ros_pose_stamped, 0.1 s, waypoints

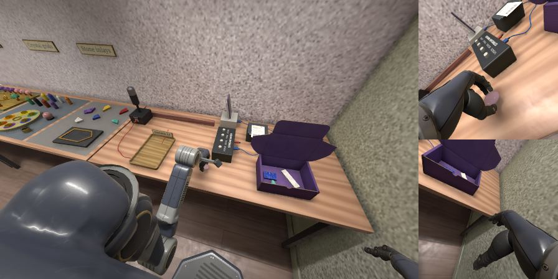R 324 -322 131, 0 0 -100, 100 0 0, 96, tips 15 -12 123, 21 106 124, 4 106 125, -13 107 122, -28 104 102. L 443 268 49, 2 0 -100, -97 -23 -2, 30, tips 15 -23 125, 24 -68 125, 7 -67 126, -10 -41 62, -22 -40 56. Base. Head 30 44. Camera 103 41 627, 62 36 -70, 50 -87 0
right_pose: {position: {x: 0.3236, y: -0.3219, z: 0.1306}, orientation: {x: -0.707, y: -0.707, z: 0.001, w: 0.001}}
right_gripper: {position: 0.0960}
right_thumb: {thumb_x: 0.0149, thumb_y: -0.0120, thumb_z: 0.1231}
right_index: {index_x: 0.0211, index_y: 0.1056, index_z: 0.1242}
right_middle: {middle_x: 0.0039, middle_y: 0.1063, middle_z: 0.1253}
right_ring: {ring_x: -0.0126, ring_y: 0.1067, ring_z: 0.1216}
right_little: {little_x: -0.0282, little_y: 0.1043, little_z: 0.1022}
left_pose: {position: {x: 0.4431, y: 0.2676, z: 0.0487}, orientation: {x: -0.786, y: 0.619, z: -0.006, w: 0.006}}
left_gripper: {position: 0.0298}
left_thumb: {thumb_x: 0.0151, thumb_y: -0.0226, thumb_z: 0.1247}
left_index: {index_x: 0.0235, index_y: -0.0681, index_z: 0.1251}
left_middle: {middle_x: 0.0068, middle_y: -0.0667, middle_z: 0.1257}
left_ring: {ring_x: -0.0095, ring_y: -0.0407, ring_z: 0.0618}
left_little: {little_x: -0.0217, little_y: -0.0399, little_z: 0.0559}
base: {forward: 0.0000, left: 0.0000, turn_left: 0.000}
head: {pan: 0.524, tilt: 0.772}

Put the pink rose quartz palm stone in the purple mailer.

right_pose: {position: {x: 0.3237, y: -0.3217, z: 0.1306}, orientation: {x: -0.707, y: -0.707, z: 0.000, w: 0.001}}
left_pose: {position: {x: 0.4574, y: 0.2344, z: 0.0474}, orientation: {x: -0.792, y: 0.611, z: -0.005, w: 0.006}}
left_gripper: {position: 0.0155}
left_thumb: {thumb_x: 0.0147, thumb_y: -0.0276, thumb_z: 0.1239}
left_index: {index_x: 0.0239, index_y: -0.0660, index_z: 0.1252}
left_middle: {middle_x: 0.0067, middle_y: -0.0640, middle_z: 0.1249}
left_ring: {ring_x: -0.0096, ring_y: -0.0399, ring_z: 0.0623}
left_little: {little_x: -0.0215, little_y: -0.0400, little_z: 0.0558}
base: {forward: -0.0001, left: -0.0001, turn_left: 0.000}
